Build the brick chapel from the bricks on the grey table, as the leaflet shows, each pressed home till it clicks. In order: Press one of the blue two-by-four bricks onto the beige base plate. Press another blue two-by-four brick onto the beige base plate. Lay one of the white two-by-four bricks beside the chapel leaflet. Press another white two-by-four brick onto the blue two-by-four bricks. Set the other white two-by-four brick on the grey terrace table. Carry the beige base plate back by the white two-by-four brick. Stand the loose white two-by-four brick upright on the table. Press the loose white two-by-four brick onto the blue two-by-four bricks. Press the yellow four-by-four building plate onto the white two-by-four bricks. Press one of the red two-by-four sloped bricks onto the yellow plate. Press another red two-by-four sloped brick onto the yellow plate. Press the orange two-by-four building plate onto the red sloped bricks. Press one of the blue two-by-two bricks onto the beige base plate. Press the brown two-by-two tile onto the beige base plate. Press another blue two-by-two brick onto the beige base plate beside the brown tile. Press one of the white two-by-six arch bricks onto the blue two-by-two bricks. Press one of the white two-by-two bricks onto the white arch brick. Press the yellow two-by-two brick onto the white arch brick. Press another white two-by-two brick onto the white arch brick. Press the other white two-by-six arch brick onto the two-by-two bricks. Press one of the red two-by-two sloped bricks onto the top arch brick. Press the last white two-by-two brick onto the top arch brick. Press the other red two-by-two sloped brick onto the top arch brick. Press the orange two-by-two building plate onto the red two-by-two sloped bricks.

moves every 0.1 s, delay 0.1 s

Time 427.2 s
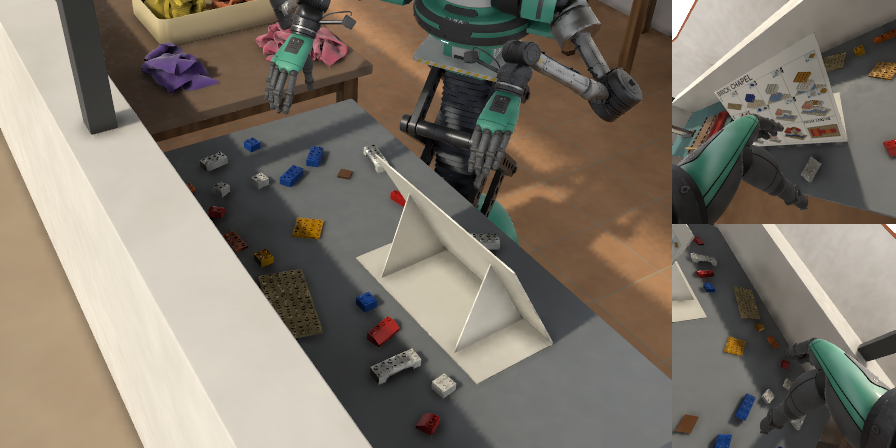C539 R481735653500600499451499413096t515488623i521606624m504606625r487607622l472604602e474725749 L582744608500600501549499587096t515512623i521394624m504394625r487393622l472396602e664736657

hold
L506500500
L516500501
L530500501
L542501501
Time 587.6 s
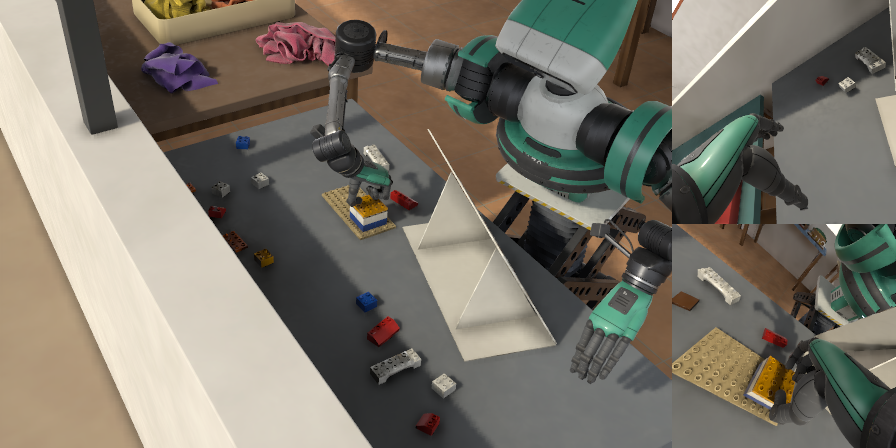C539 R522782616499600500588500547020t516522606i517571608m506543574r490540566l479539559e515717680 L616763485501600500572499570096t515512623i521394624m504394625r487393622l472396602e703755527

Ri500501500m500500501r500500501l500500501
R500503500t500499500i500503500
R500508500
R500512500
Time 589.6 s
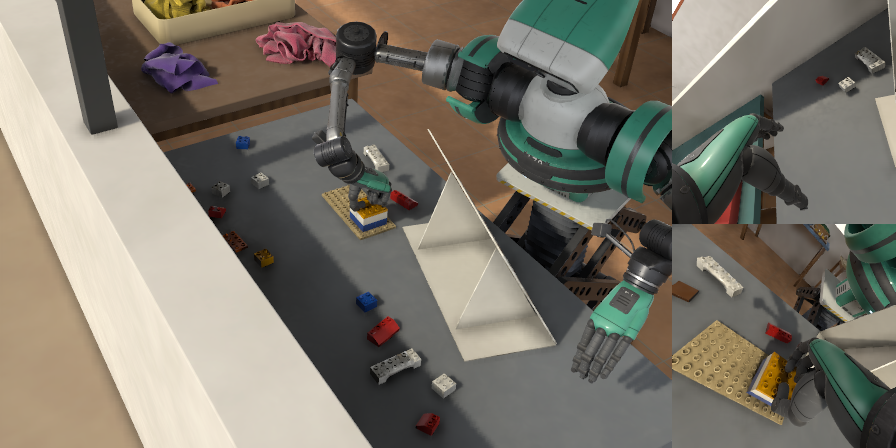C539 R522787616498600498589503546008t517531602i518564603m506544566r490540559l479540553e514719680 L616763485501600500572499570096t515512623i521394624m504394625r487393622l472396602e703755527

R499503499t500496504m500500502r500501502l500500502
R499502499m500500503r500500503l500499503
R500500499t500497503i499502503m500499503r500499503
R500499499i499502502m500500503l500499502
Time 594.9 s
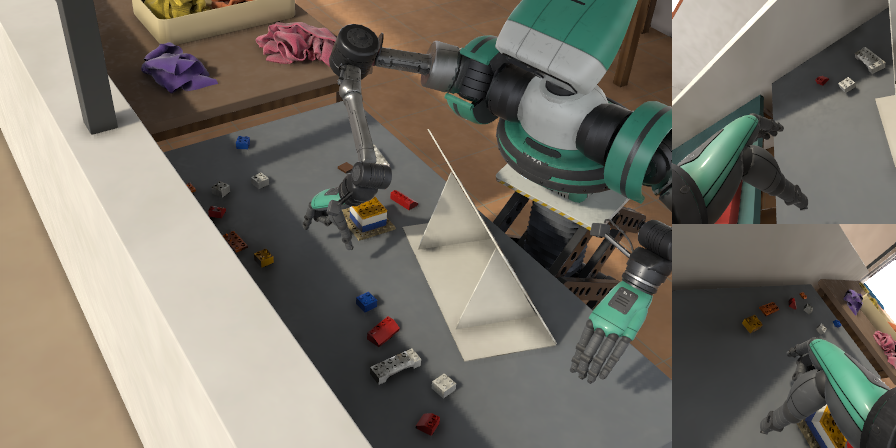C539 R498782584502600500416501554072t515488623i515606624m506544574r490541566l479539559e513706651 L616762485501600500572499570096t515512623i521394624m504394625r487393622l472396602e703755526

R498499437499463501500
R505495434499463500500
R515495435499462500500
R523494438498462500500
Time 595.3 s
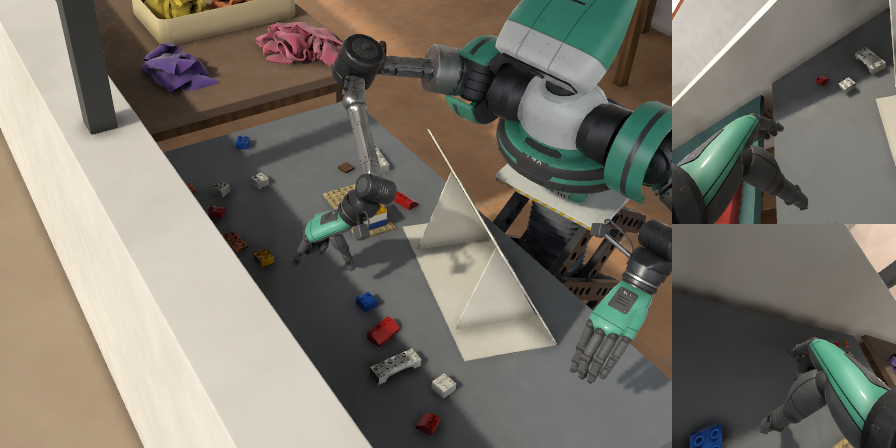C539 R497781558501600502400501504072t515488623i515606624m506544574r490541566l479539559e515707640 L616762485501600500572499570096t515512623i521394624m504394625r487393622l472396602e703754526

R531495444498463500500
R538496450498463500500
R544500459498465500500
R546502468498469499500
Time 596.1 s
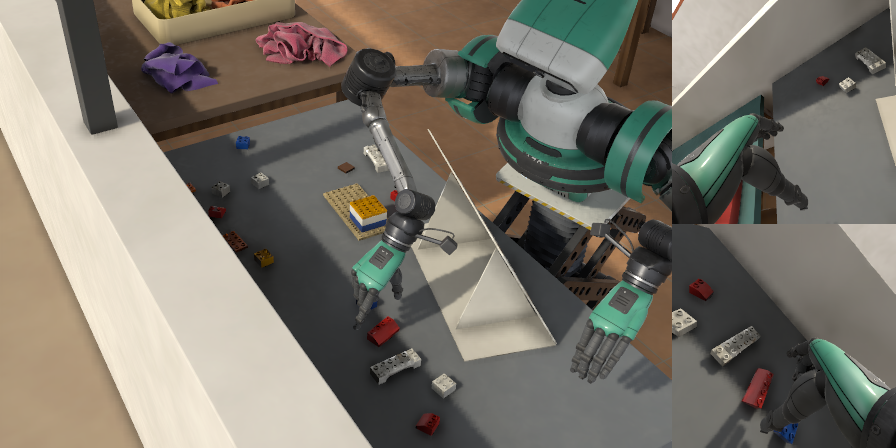C539 R525781528499600500430499428069t515490623i515605624m506544574r490541566l479539559e520708625 L616762485501600500572499570096t515512623i521394624m504394625r487393622l472396602e703754526

R504507499499499499500t500507500i500491501
Rt500504500
Rt500504500i500496500
Ri500496501
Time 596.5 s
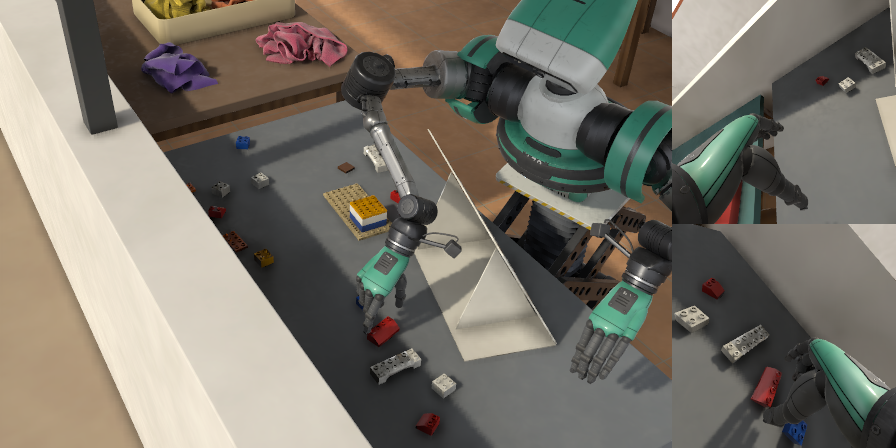C539 R527784528500600500432499427055t515499624i515595625m506544574r490541566l479539559e520709625 L616762485501600500572499570096t515512623i521394624m504394625r487393622l472396602e703754527

Rt500501500i500498500
R500507500t500505500i500494500
R499516500t501517500i501483500m500500497r500500498l500500498
R500520501501500500500t500501500i500501500m499500500r500499500l500499500
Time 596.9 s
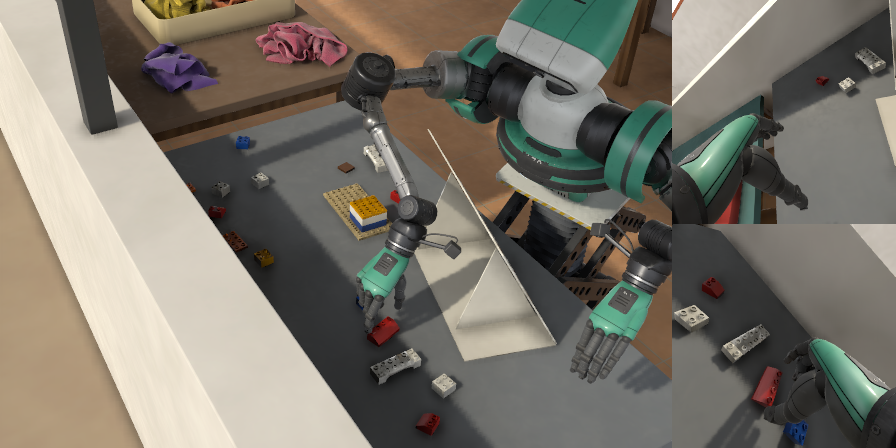C539 R527785528500600499432500427048t515503625i515589626m506544574r490541566l479539559e520710624 L616762485501600500572499570096t515512623i521394624m504394625r487393622l472396602e703754527

R500518501t500499500i500501500m500500501
R500513500t499499499i499500499l500500501
R500509500t500502499i500498499
R500504500t500504500i500496500
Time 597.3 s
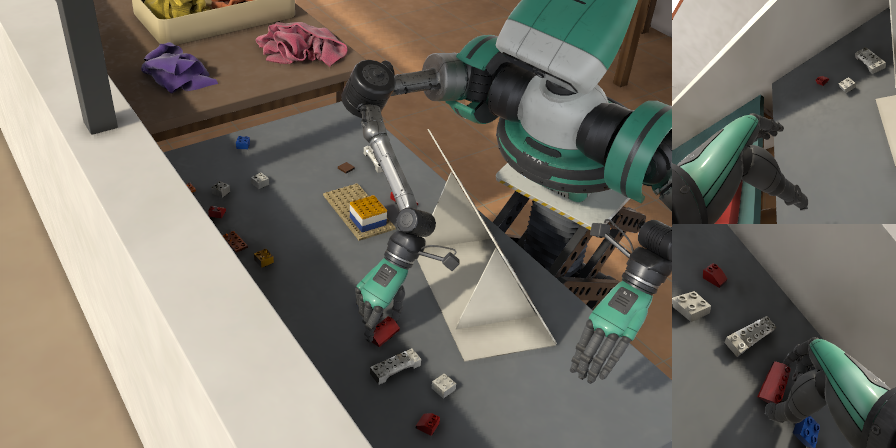C539 R527792528500600500432500427042t515507624i515584625m506544575r490540566l478539559e520713623 L616762485501600500572499570096t515512623i521394624m504394625r487393622l472396602e703754527

Rt501508500i501492500m500500499
Rt501521499i502479498m500500497r500501498l501500498
R500502500t502533494i503467493r500500497
Rt502535493i503466492m500500497l501500497
Rt502536492i503465491m500500497r500500497
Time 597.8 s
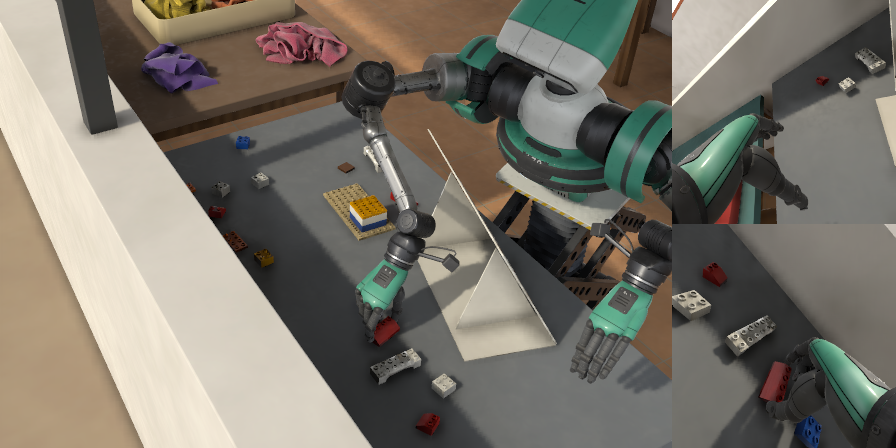C539 R527792528500600500432500427038t515510624i515582625m506544572r491540564l479539558e520714623 L616762485501600500572499570096t515512623i521394624m504394625r487393622l472396602e703754527

Rm500500497r500500497l501500498
Rm500500497l500500498
Rm500500497r500500497l500500498
R497495501
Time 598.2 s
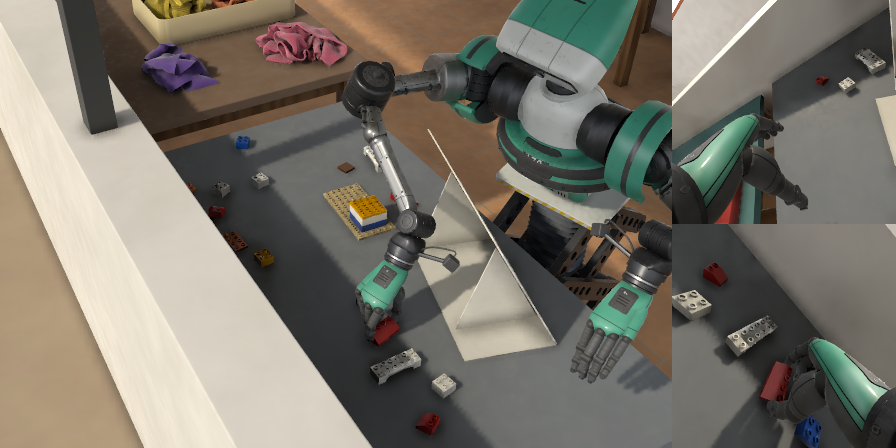C539 R527792528500600500432500427038t515510624i514582625m506544569r491540561l479539555e520714623 L616762485501600500572499570096t515512623i521394624m504394625r487393622l472396602e703754527

R493487502500502500500m500500497r499501497l500501498
R482479506499508500500
R471476511499515500500m500500497l500501498
R461478519500523500500
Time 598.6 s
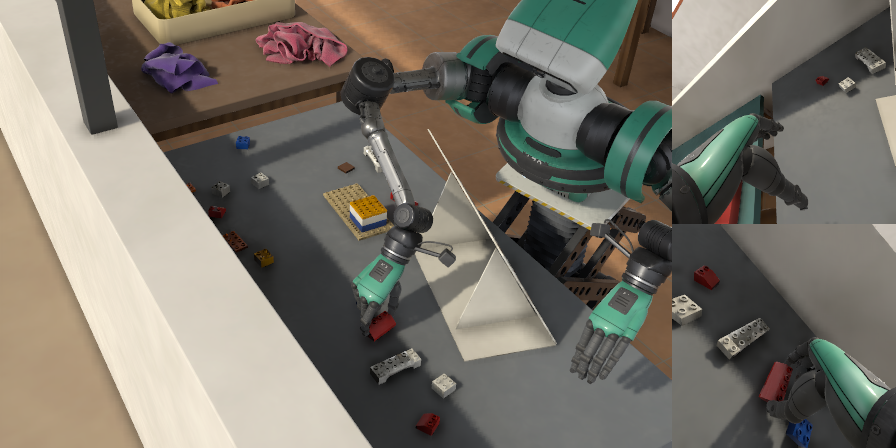C539 R524788529500600500429500430038t515510624i513582625m506544565r490540558l479540553e520712625 L616763485501600501572499570096t515512623i521394624m504394625r487393622l472396602e703754527

R456483526500530500500m500501498r500501499l500501498
R461488531500535500500
R470491532500537500500e500492504
R480493532501537501500r500502499
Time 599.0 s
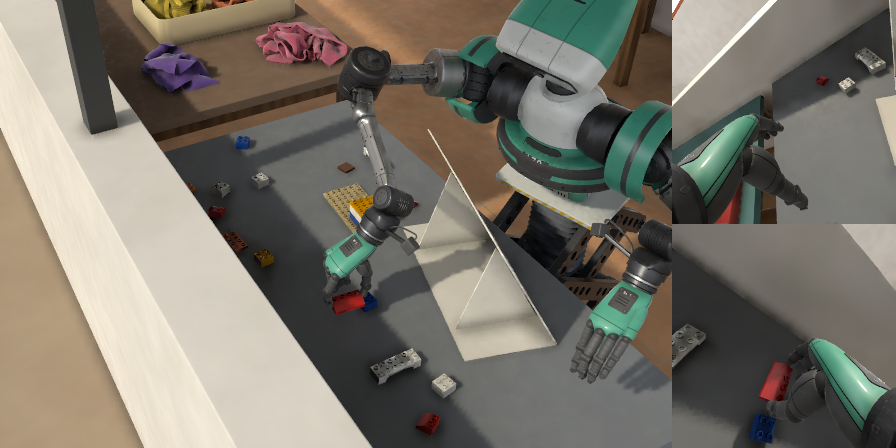C539 R507780538501600499407500463038t515510624i513582625m506545563r490541557l478541551e518709630 L616762485501600500572499570096t515512623i521394624m504394625r487393622l472396602e703754527

R487495532501536501500
R494495532501536501500
R499495533501537500500
R504496532501537500500
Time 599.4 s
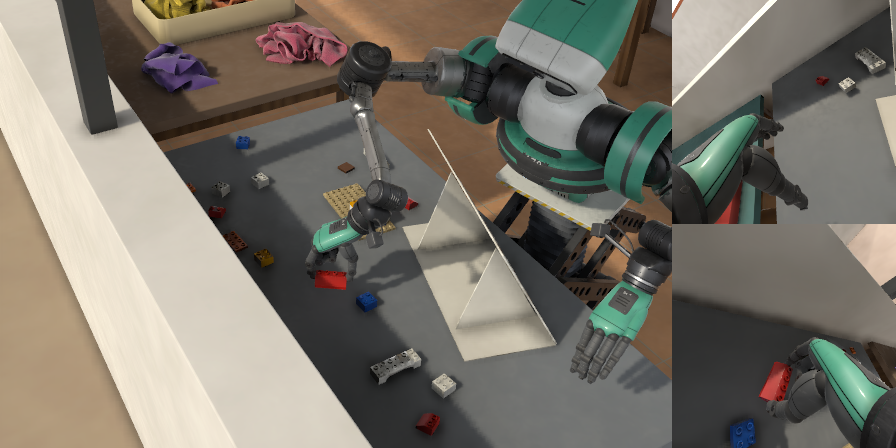C539 R501778551500600499401500513038t515510624i513582625m506545563r490543556l478541551e518706631 L616762485501600500572499570096t515512623i521394624m504394625r487393622l472396602e703755526

R506497532501537500500
R509497532501537500500t501535492i506464491
R511497532501537499500e501494502
R513498531501537499500e502491501
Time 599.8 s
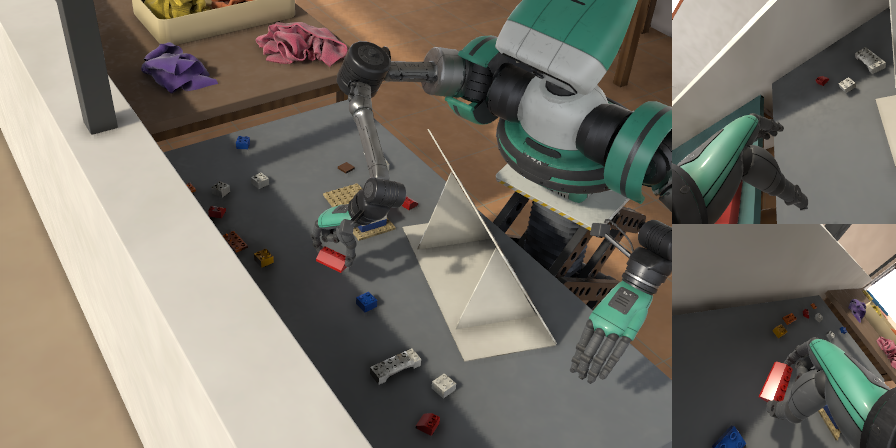C539 R503776565499600499421500561038t515510624i514582625m506545563r490543556l478541551e518707632 L616762485501600500572499570096t515512623i521394624m504394625r487393622l472396602e703755526

R513497531501537500500e502488504
R513498532501537500500e499492509
R513498532501537499500e496496516
R514499533501537499500t505535493e493502520
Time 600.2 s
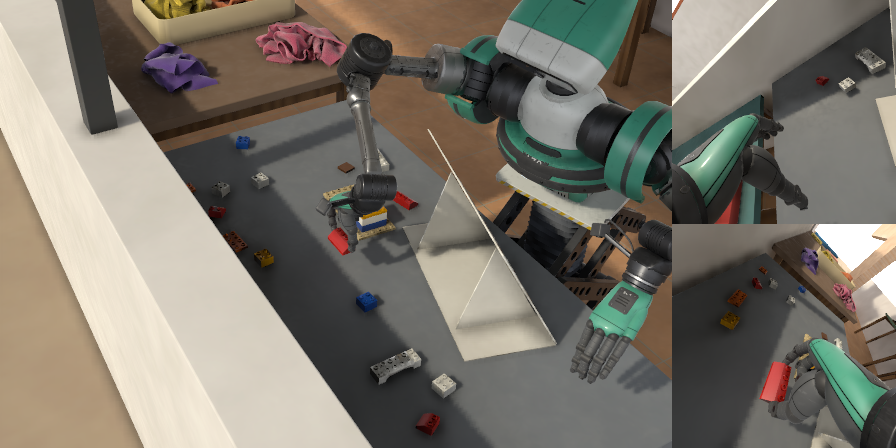C539 R508774577499600499461500592038t512511624i517582626m506545563r490543556l478541551e518703634 L616762485501600500572499570096t515512623i521394624m504394625r487393622l472396602e703754526

R513498533501537499500e493500524
R512498533500536499500e492501529
R511498533500537499500
R510498534501537499500
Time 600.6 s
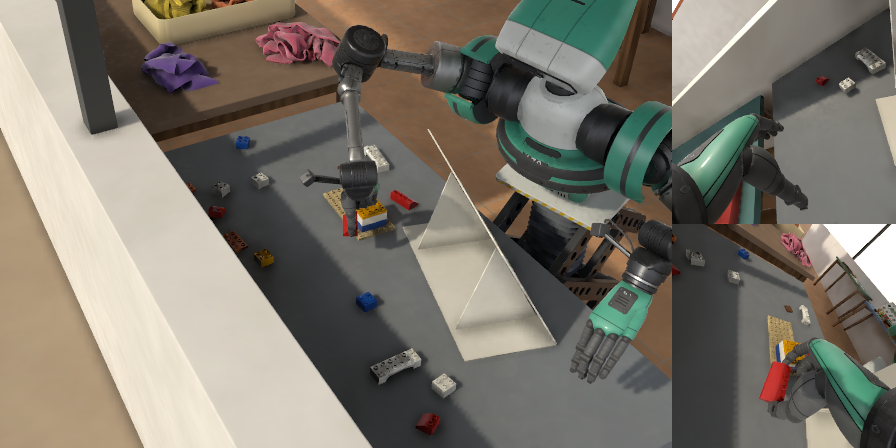C539 R513773591500600499512501599038t513510624i517582626m506545563r490543556l478541551e515703644 L616762485501600500572499570096t515512623i521394624m504394625r487393622l472396602e703754526

R509497535501537500500t506536492i502465491
R509497536500537500500
R509497537500536499500
R508498534500533499500
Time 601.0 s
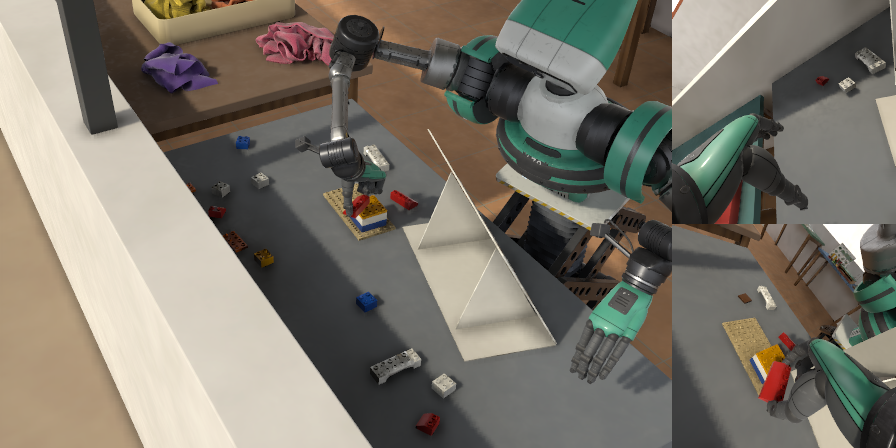C539 R516772605500600499560501580038t515510624i517582626m506545563r490543556l478541551e513705662 L616763485501600501572499570096t515512623i521394624m504394625r487393622l472396602e703754526

R508500530500529499500
R508504522500522499500
R506510514500514500500
R503511507501507500500
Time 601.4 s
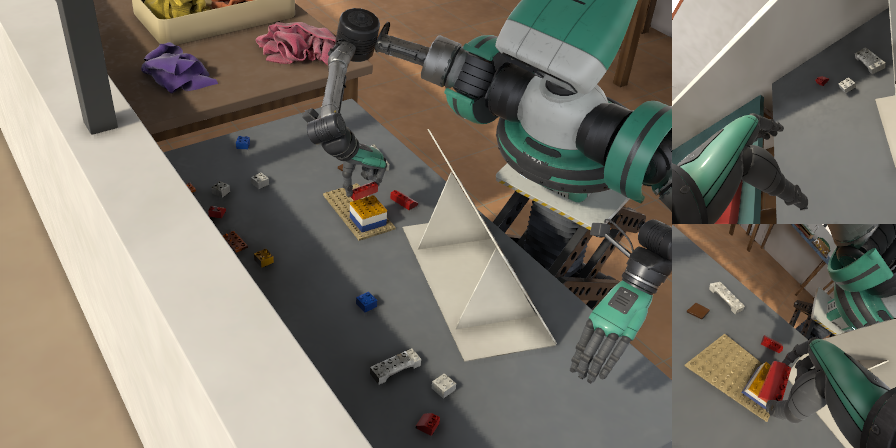C539 R519772617500600499587500549038t516510624i517582626m506545563r490543556l478541551e516710681 L616762485501600500572499570096t515512623i521394624m504394625r487393622l472396602e703754526

R501509503
R501505501500501499500
hold
hold
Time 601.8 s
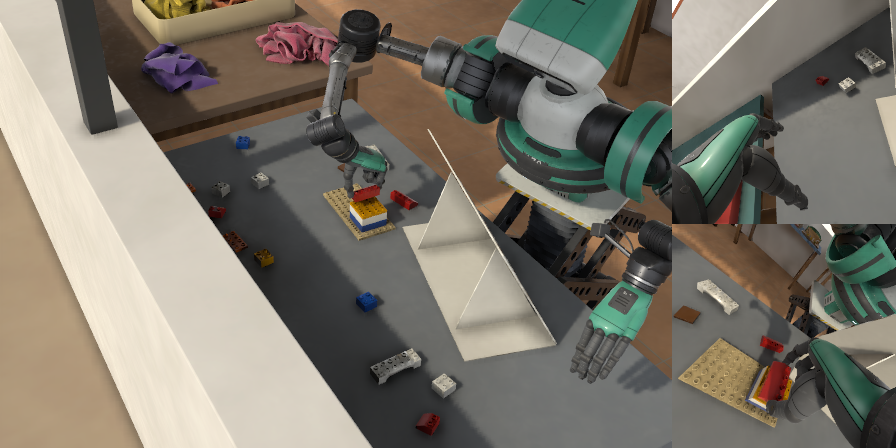C539 R520775619501600499590500543038t516510624i517582626m506545563r490543556l478541551e517712684 L616762485501600500572499570096t515512623i521394624m504394625r487393622l472396602e703754526

hold
R501506499498500501500
R502512499497500502500
R502512500
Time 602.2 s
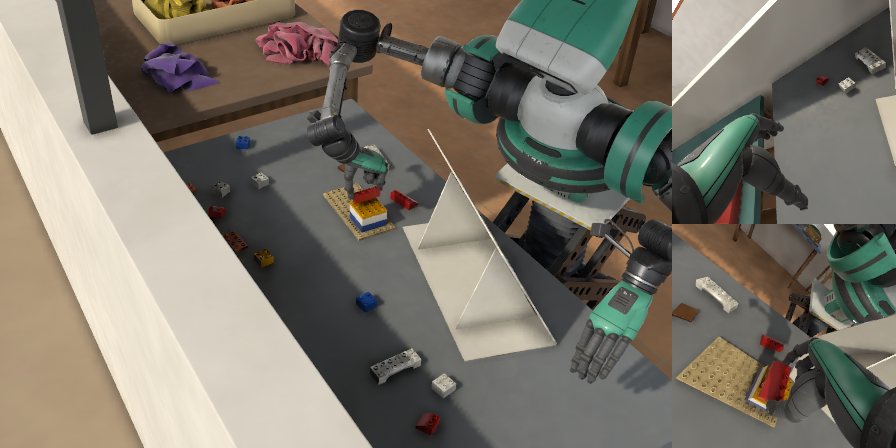C539 R521776619500600497590501543038t516510624i517582626m506545563r490543556l478541551e517713684 L616762485501600500572499570096t515512623i521394624m504394625r487393622l472396602e703754526

R500507500
R500503499
R501502498
R503501501
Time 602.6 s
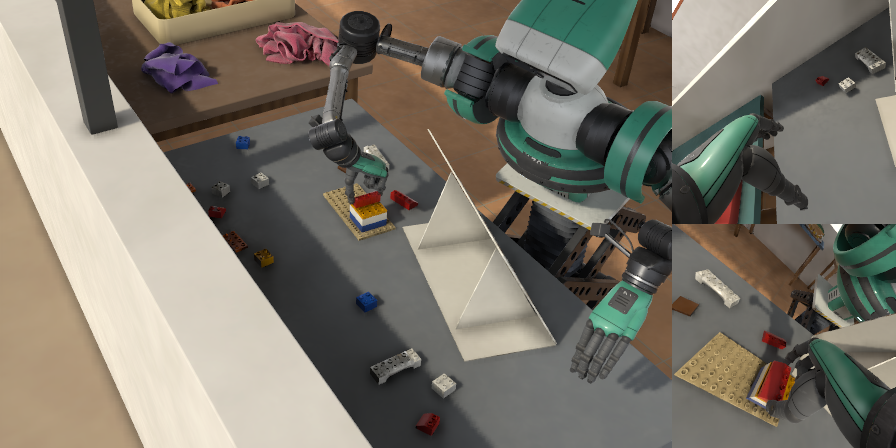C539 R521779618499600496590502543038t516510624i517582625m506545563r490543556l478541551e517714685 L616762485501600500572499570096t515512623i521394624m504394625r487393622l472396602e703754526

R502501504
R499501504
R495501502
R496501497
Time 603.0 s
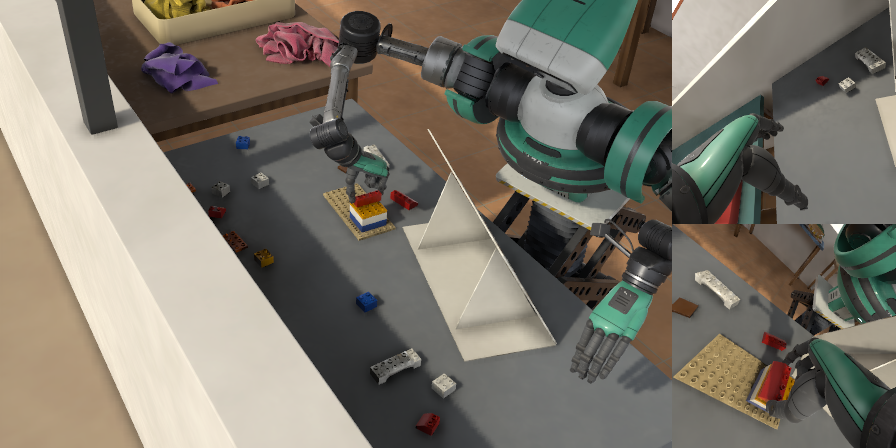C539 R521779619499600496590502543038t516510624i517582625m506545563r490543556l478541551e517714685 L616762485501600500572499570096t515512623i521394624m504394625r487393622l472396602e703754526

R499501494
R503501496t505536492i502465491
R505501500
R503501503
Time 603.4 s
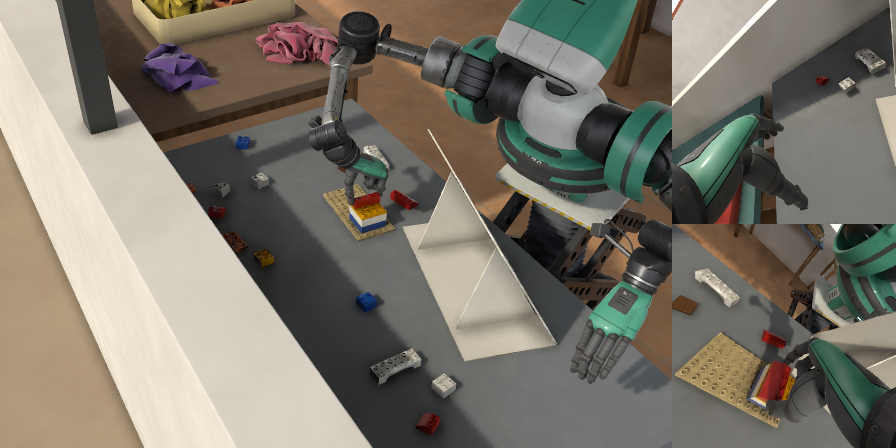C539 R521779618499600497590502543038t517510624i516582625m506545563r490543556l478541551e516714684 L616763485501600500572499570096t515512623i521394624m504394625r487393622l472396602e703754526

R499502503
R498505502t501536492
R499509501
R499512500
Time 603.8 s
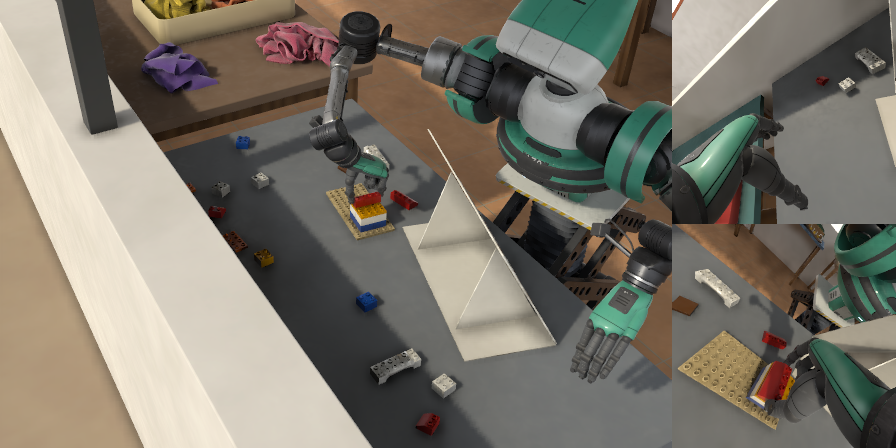C539 R521779619499600496590502543038t518510624i515582625m506545563r490543556l478541551e517714685 L616762485501600500572499570096t515512623i521394624m504394625r487393622l472396602e703754526

R499513500
R499512501
Rt500536492
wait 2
R499512501
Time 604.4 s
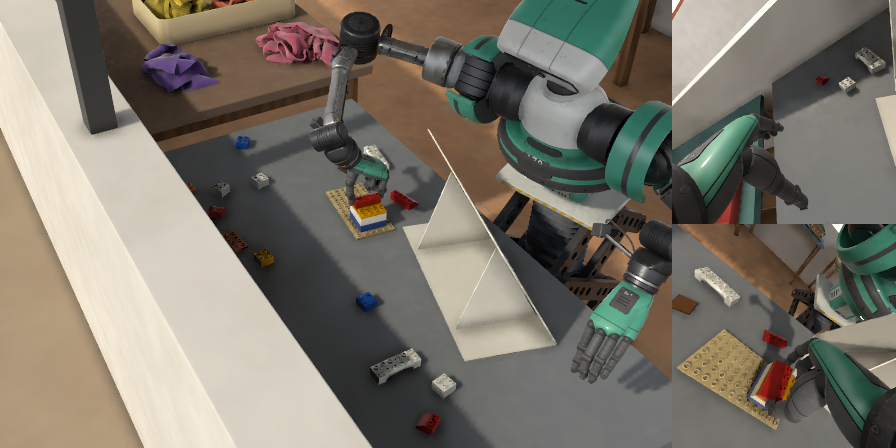C539 R521780619499600496590503543038t518510624i514581625m506545563r490543556l478541551e516714685 L616763485501600500572499570096t515512623i521394624m504394625r487393622l472396602e703754527

R499513501
hold
R498513501
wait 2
R498513501
R498513502
R498514502
R498514502
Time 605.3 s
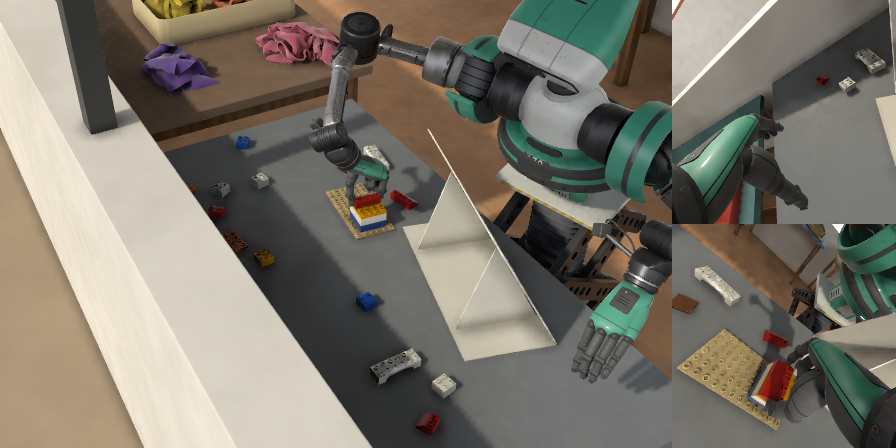C539 R521781619499600496590503543038t517510624i514581625m506545563r490543556l478541551e516715685 L616762485501600500572499570096t515512623i521394624m504394625r487393622l472396602e703754526

hold
hold
R499507501t500519498i502482498
R500503500500500500500t500501500i500499500
R500502500t500499500i500501500
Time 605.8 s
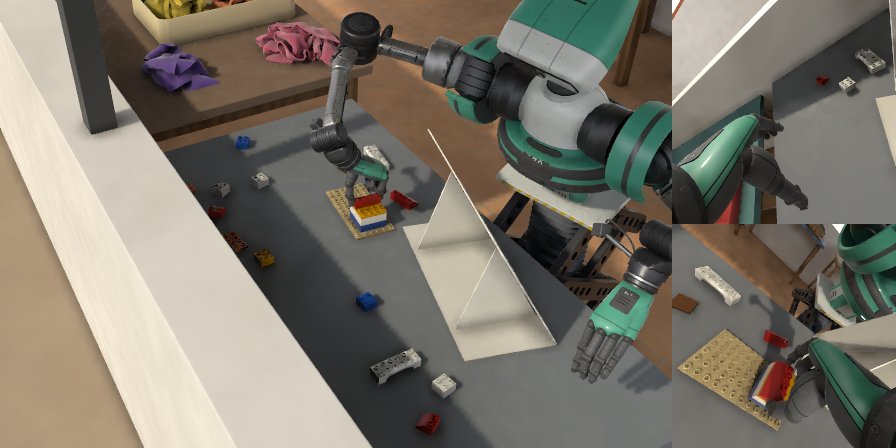C539 R521781619499600496590502543039t517509624i514582625m506545563r490543556l478541551e517715685 L616763485501600500572499570096t515512623i521394624m504394625r487393622l472396602e703754526

R500501500t500499500i500501500
Rt500498500i500501500
R500500499t500498500i500502500
Rt499493500i501507500m500499504r500499504l500500502
Rt498496500m500498507l500499503
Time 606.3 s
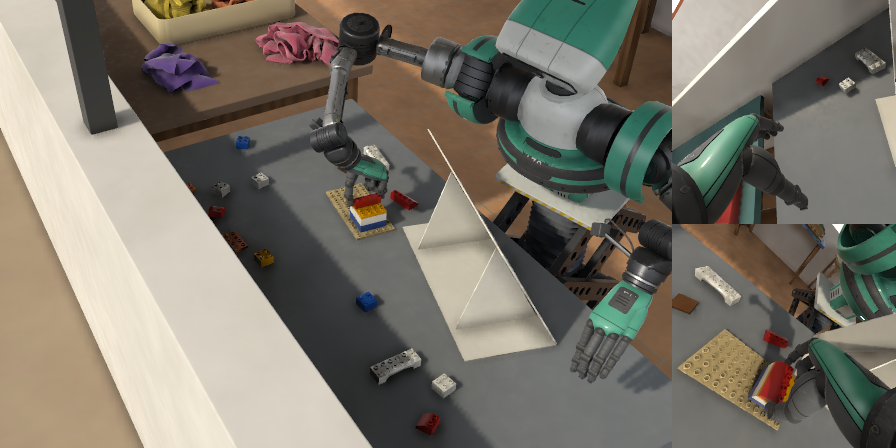C539 R521781619499600496590503543043t517506624i514585625m506545563r490543556l478541551e517715685 L616762485501600500572499570096t515512623i521394624m504394625r487393622l472396602e703754526

Ri501504500m500499509r500498507l501498506
Rt499501500l500499503
R500500501i500499501m500501504r500500503
R500492500m500500502r500500502l500500502
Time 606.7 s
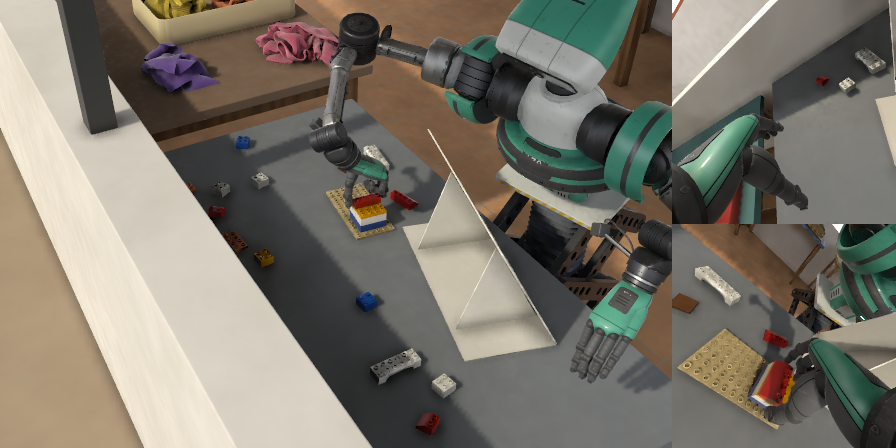C539 R521781619499600496590503543049t515502624i515591625m506543572r490541562l478540556e517715685 L616762485501600500572499570096t515512623i521394624m504394625r487393622l472396602e703754526

R502484498t500503500i500495500m500500502r500499503l501499504
R510481492t500506500
R519485484501500500500
R528499475503500500500t500506500i501496500
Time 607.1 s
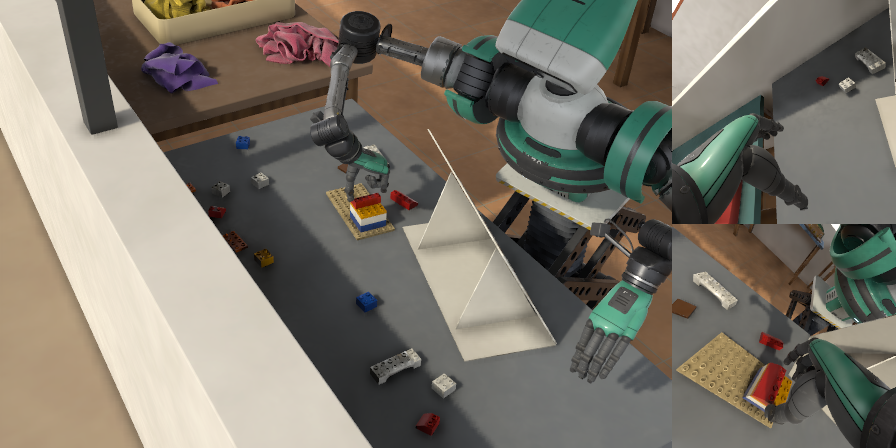C539 R522775618499600496590503543045t515505624i515586625m506543574r490540566l479539559e517714685 L616762485501600500572499570096t515512623i521394624m504394625r487393622l472396602e703754526

R534515471503501499500t500515499i501485499m500500498r500501498l500501498
R533526473t500501500i500499500m500501500r500501500l500500501e492495466
R527529478501501499500t500497500m500500501l500500501e494498469
R517529486m500500501r500500501
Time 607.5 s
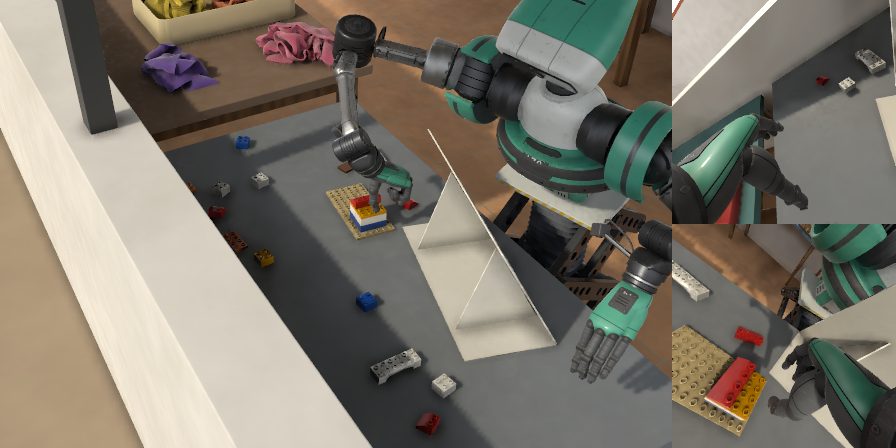C539 R535779607500600500591501542028t515517624i515576625m506544573r490541565l479539558e514711673 L616762485501600500572499570096t515512623i521394624m504394625r487393622l472396602e703754526

R509528493500500499500
R503522497
R501516499
R500511500
